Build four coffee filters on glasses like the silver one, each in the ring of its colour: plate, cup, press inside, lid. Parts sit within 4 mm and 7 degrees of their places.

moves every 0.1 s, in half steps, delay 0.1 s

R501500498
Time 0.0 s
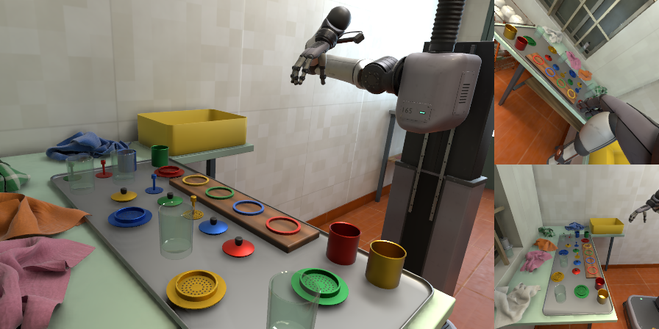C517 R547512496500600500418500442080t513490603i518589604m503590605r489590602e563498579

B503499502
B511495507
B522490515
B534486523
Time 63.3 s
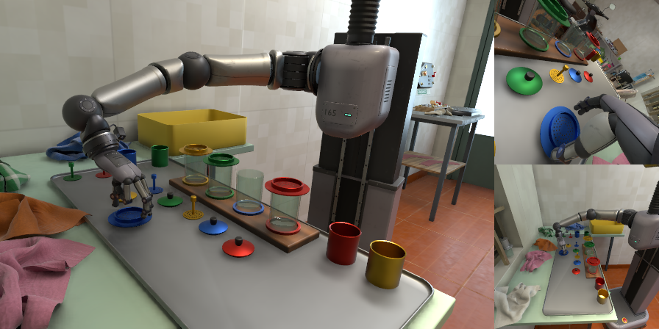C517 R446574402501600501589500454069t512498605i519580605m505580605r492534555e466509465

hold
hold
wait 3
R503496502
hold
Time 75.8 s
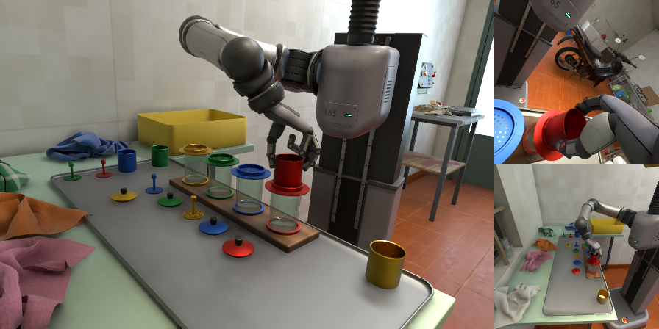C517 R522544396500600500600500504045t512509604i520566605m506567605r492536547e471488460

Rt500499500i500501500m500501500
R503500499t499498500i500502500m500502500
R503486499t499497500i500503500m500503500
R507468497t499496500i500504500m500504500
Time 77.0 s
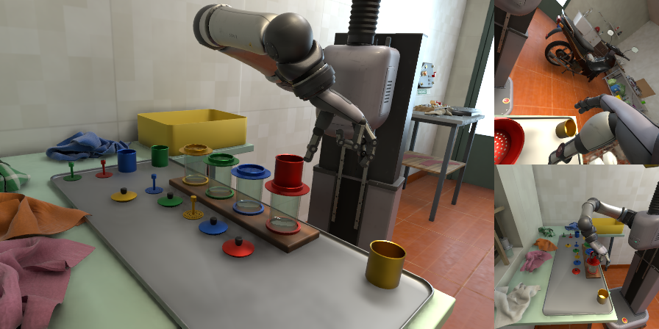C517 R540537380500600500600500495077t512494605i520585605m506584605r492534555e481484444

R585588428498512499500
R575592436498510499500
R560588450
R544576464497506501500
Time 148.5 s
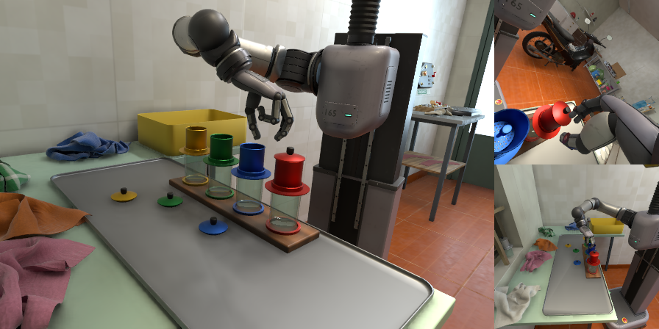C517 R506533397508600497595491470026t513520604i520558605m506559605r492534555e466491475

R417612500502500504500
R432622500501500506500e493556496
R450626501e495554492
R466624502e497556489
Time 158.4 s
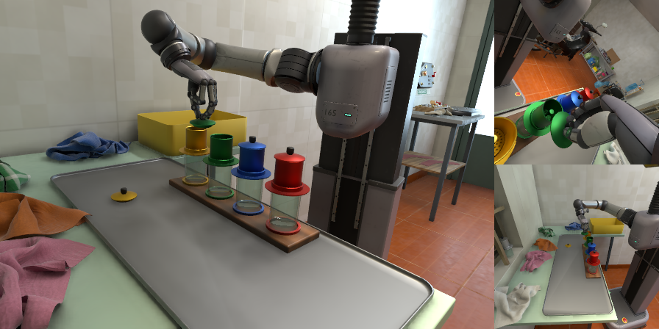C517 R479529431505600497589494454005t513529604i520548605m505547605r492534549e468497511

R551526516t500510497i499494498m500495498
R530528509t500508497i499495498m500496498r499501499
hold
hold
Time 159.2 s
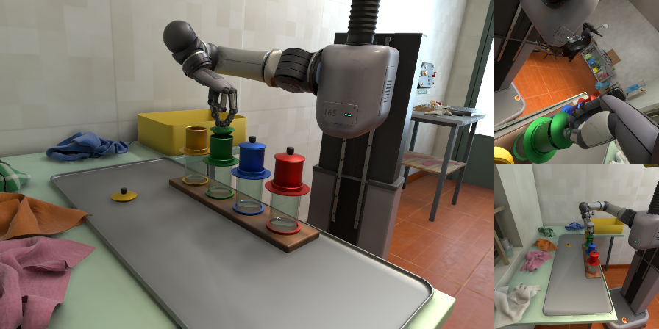C517 R488533434506600497589494454006t512528605i520547605m505546605r491536547e470500516

R501500498
R502500497
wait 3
R502504497498500503500
R502508497496500507500
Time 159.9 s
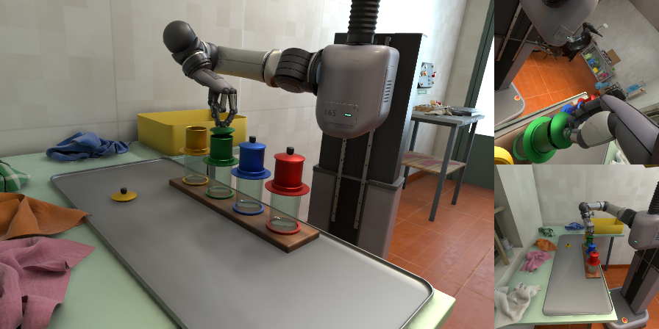C517 R488533433506600497589494454006t512528605i520547605m505546605r491536547e469500515

R502514497
R501516498
R501514498
hold
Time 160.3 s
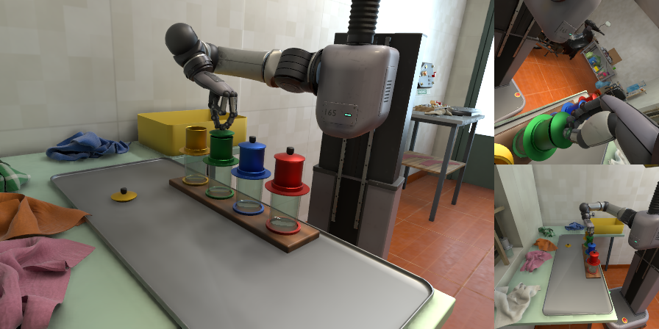C517 R488535433503600495589496454006t512528605i520547605m505546605r491536547e470500516

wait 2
R503498499
hold
R503500499t500505498i500498499m500498499
Rt499500500i500499500m500499500
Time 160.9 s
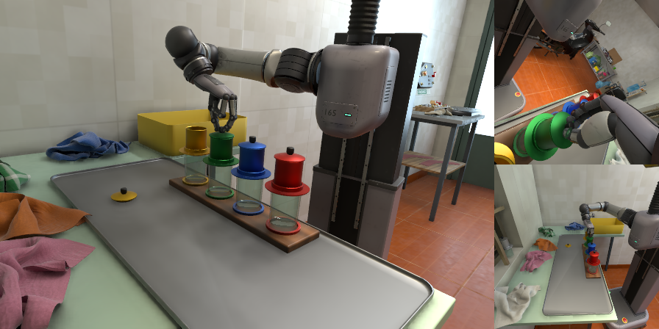C517 R488536433503600495589496454006t512528605i520547605m505546605r491536547e470501516

R503502499t500498500i500501500m500501500
Rt500497500i500503500m500503500
R502492501t500497500i500504500m500504500
R500478500t500493500i500509500m500510500r500499502
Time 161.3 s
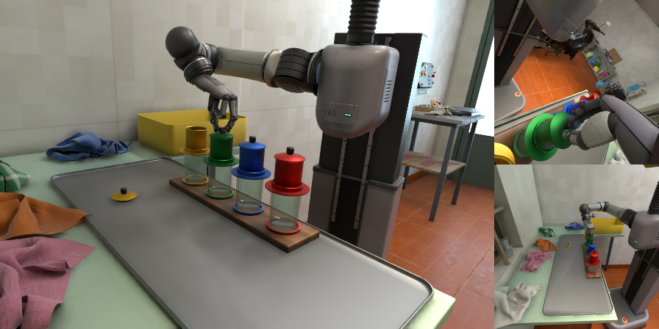C517 R488536433503600495589496454011t512525605i520549605m505549605r491536547e470501516

R482464498t500495500m500509500r500499504
R452458494r500499504
R416474490r500499505
R393504487501500498500i500501500r500499504
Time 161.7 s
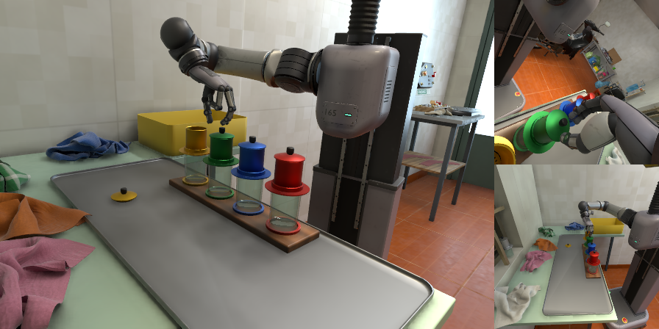C517 R483531433503600495589496454025t512520605i520557605m505558605r491535550e469500515

R379538486r500499504
R378564487501500498500
R381576487503500499500
R384586489503500499500r500500501e484508443
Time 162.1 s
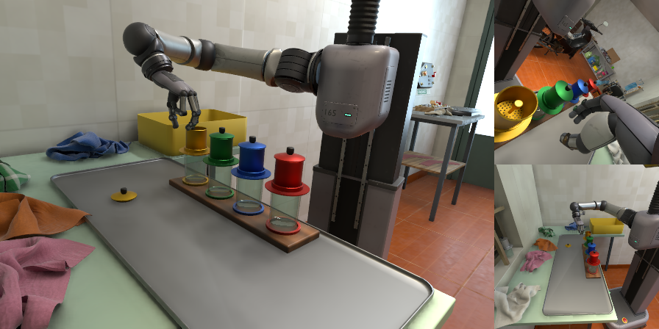C517 R461539431505600496589494454025t512520605i520558605m505558605r491534555e467498508

R390592488e483516433
R394598488
R403600489500500500500
R414602491
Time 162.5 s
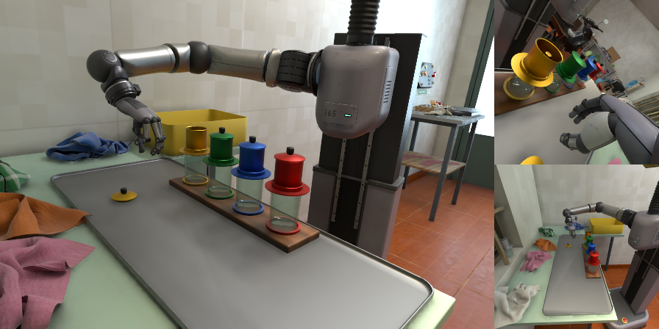C517 R445552429506600497589494454025t512520605i520558605m505558605r491534555e464500499

R432598492
R452590494
R473572497
R488552500
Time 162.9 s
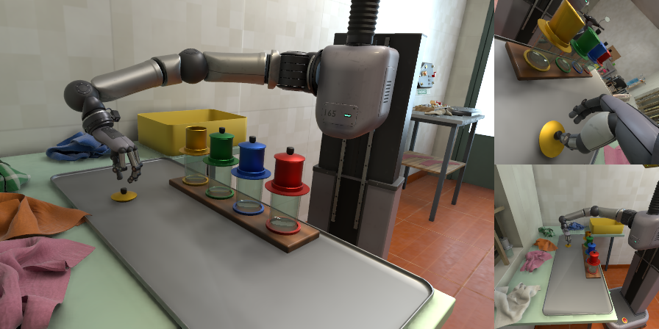C517 R434568428506600497589493454025t512520605i520558605m505558605r491534555e463506485

R497530501502502501500
hold
hold
R503500499
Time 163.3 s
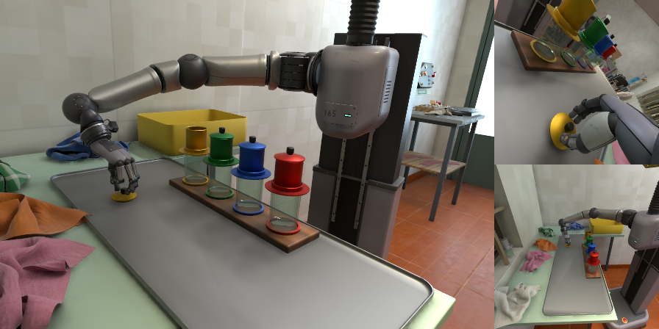C517 R433574428506600497588494454025t512520605i520558605m505558605r491534555e463509481

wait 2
Rt501506500i500495500m500495500
R502500501
Rt500506500i500495500m500495500
Rt500505500i500495500m500495500
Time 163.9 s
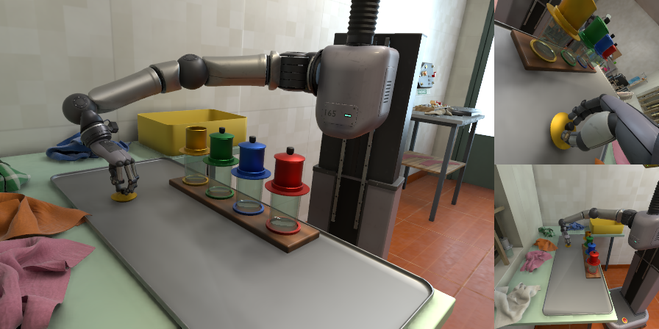C517 R433574428506600497588494454017t513525605i520554605m505554605r491534555e463509481

R503500499t500505500i500495500m500495500
Rt500505500i500495500m500495500
Rt500505500i500495500m500495500
R503496499t500503499i499499499m500499499
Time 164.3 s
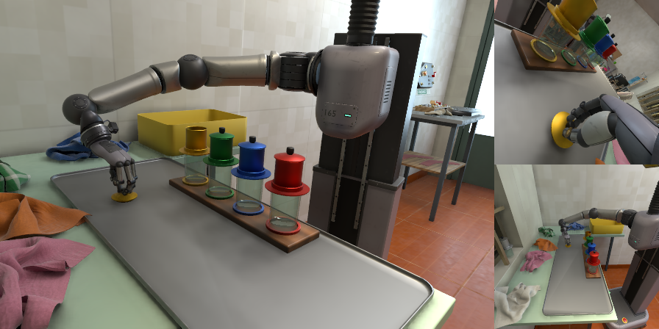C517 R433574428506600497588494454008t513528605i520549606m505549606r491534555e463510481

R503486499t501508497i499497499m500497498r500500499
R503472502t501513495i499496498m500495497r500500497
R507444504t501514495i499494498
R515418510i499493497m499493497
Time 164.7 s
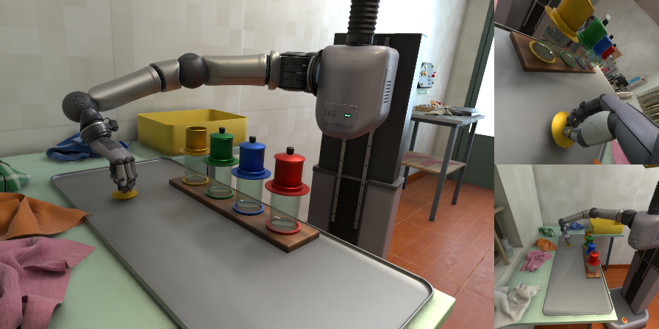C517 R433572428506600497588494454006t513530604i520549605m506549605r491534554e463509481

R529394518r500500498
R541382526r500500498
R554382534i498495498r500500498e509464591
R567386540e515480597
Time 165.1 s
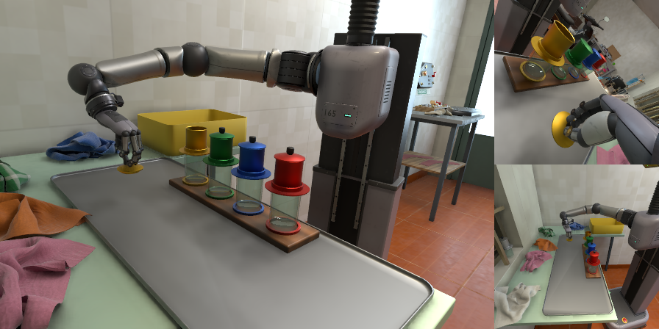C517 R437555431505600497588494454005t513530604i520548605m505549605r491534551e463502490

R576392548r500501498
R581398551
R590408556
R596420558i499494498r500501498
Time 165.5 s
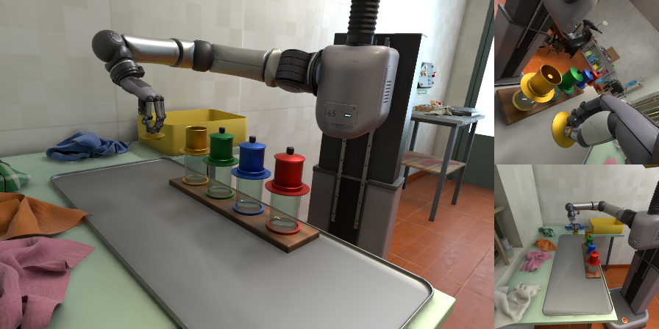C517 R449538438505600497588494453005t513530604i520549605m505549605r491535549e466499506

R599440560
R595460560
R580492550
R560516536
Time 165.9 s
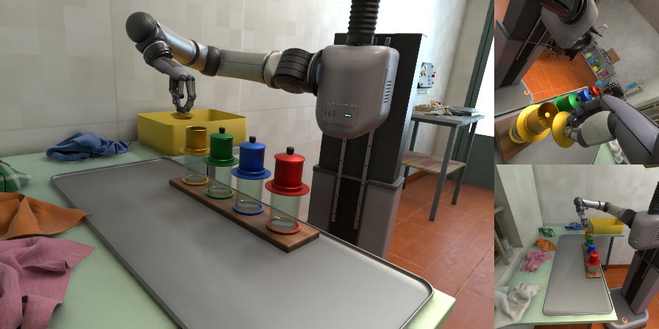C517 R465528448505600497588495453005t513531604i520548605m505549605r491536547e472502520

R535530520
R518528509
R508518503
hold
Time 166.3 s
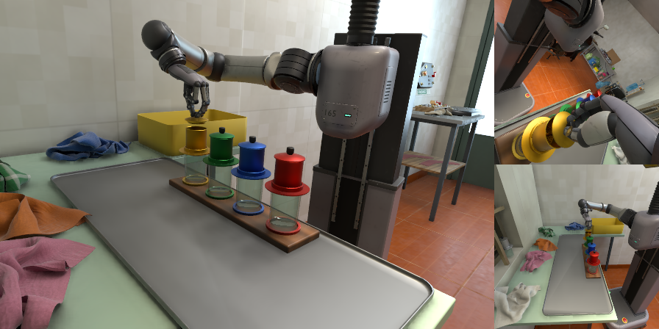C517 R471532452505600497588494454005t513531604i520548605m505549605r491536547e475507526

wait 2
R501500498
hold
R501502498
R498506499
R498512499
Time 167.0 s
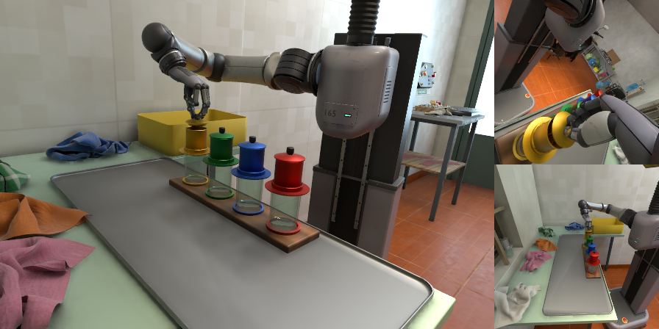C517 R471533452506600497588494454005t513531604i520548605m505549605r491536547e476507526

R498518499
R500518500
R501512498
Rt500512496
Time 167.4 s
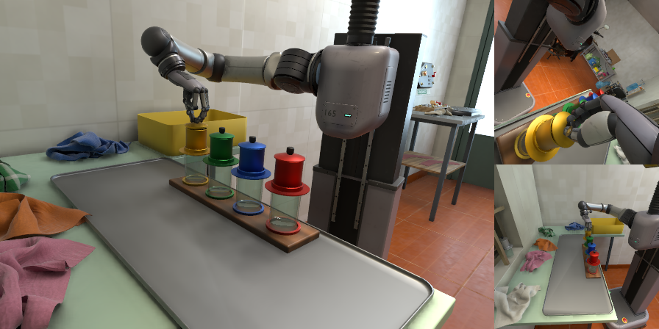C517 R470536452506600497588494454005t513531604i520548605m505549605r491536547e476507527

hold
hold
R503500499t500509497i499496499m500495498
R503502499t500503499i500499499m500498499
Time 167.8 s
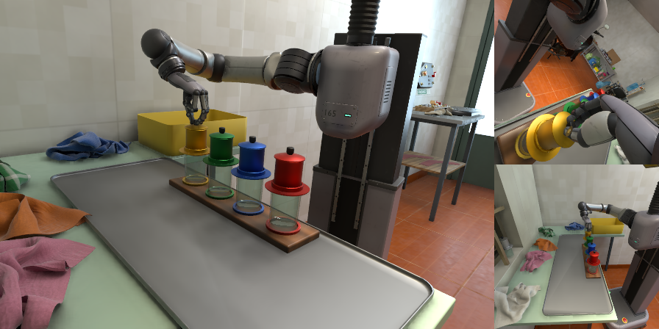C517 R470536452506600497588494454005t512530604i520548605m505549605r491536547e476507527

Rt500499500i500501500m500501500
R503498499t500498500i500502500m500502500
R503486499t500497500i500503500m500503500
R500468500t500496500i500504500m500504500
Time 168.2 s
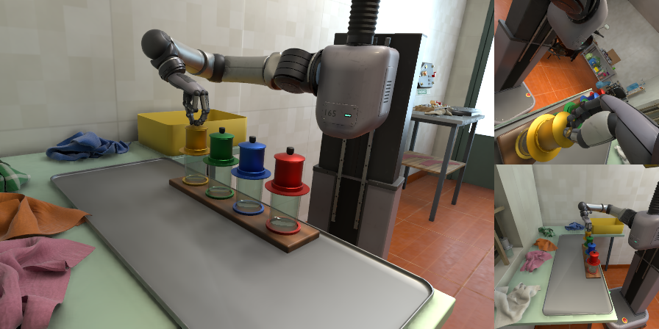C517 R470537452506600497588494454009t512529604i520550605m504550605r491536547e476508527

R496436502t500488500i500512500m500512500r500499503
R490408505t500481500i500520500m500519500r500498505
R476392511t500475500i500526500m500522500r500498506
R465392518t500477500i500522500m501521500r500499505
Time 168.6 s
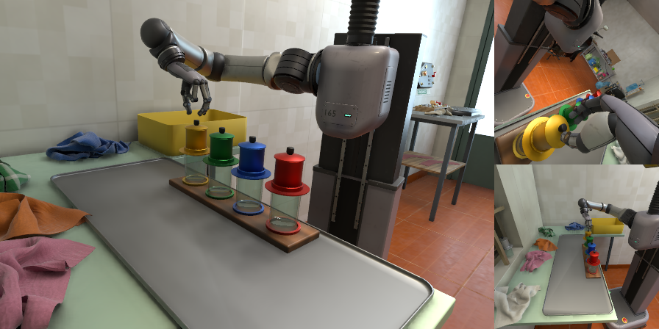C517 R470529452505600497588494453030t512518605i520561605m505562605r491535550e475506526

R456408522i500513500
R455430523r500500502
R462454519
R473472514
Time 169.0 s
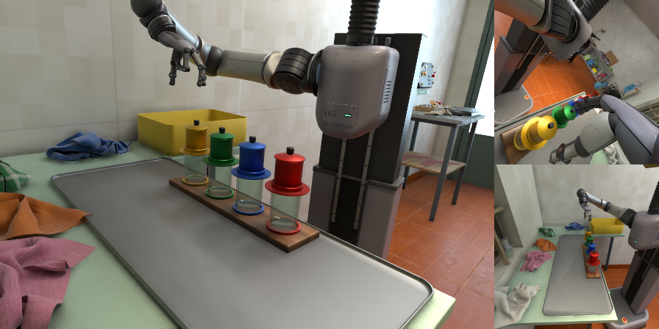C517 R463513456506600497588494454074t512496605i520583605m505582606r491534555e473502522

R486486508m500501500
hold
hold
hold
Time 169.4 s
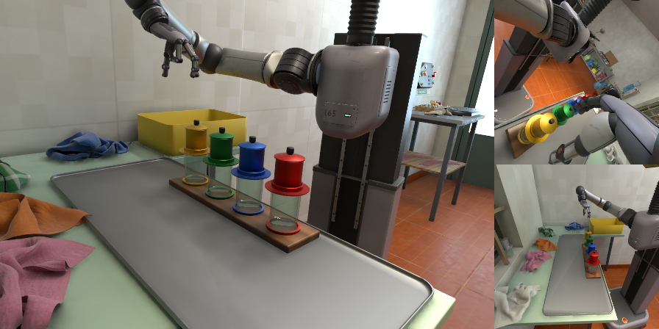C517 R459509458506600497588494454075t512495605i520583605m505583606r491534555e472500521

hold
hold
hold
hold
